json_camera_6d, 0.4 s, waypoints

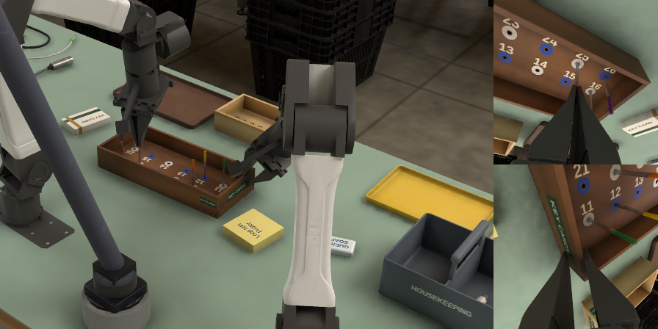R 0 25 1499, -40 44 81, -68 -73 6, 18. L -201 -45 1533, 0 70 72, -96 -21 21, 3. Camera 875, 5 -84 -54
{"right": {"position": [0.000, 0.025, 1.499], "rotation": [-0.618, 0.522, -0.587, -0.677, -0.733, 0.061], "gripper": 0.018}, "left": {"position": [-0.201, -0.045, 1.533], "rotation": [-0.292, 0.685, -0.667, -0.956, -0.206, 0.206], "gripper": 0.003}}

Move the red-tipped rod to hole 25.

{"right": {"position": [0.000, 0.025, 1.499], "rotation": [-0.618, 0.522, -0.587, -0.677, -0.734, 0.061], "gripper": 0.017}, "left": {"position": [-0.201, -0.042, 1.535], "rotation": [-0.242, 0.698, -0.674, -0.970, -0.169, 0.174], "gripper": 0.000}}
